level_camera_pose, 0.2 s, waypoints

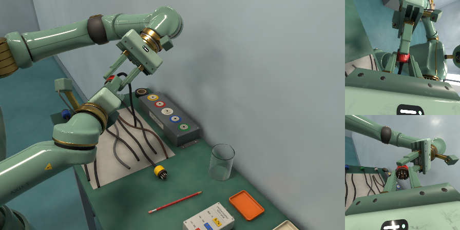R -135 337 579, 13 0 99, 70 -70 -9, 30. L -130 333 598, -60 49 -64, -69 -71 10, 31. Camera 1525, 2 58 81, 100 -3 0
R466584395513500599570430491030 L467583399440549436431429510031

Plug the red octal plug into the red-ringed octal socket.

R466584395513500599570429491000 L468583399441549436431429510000
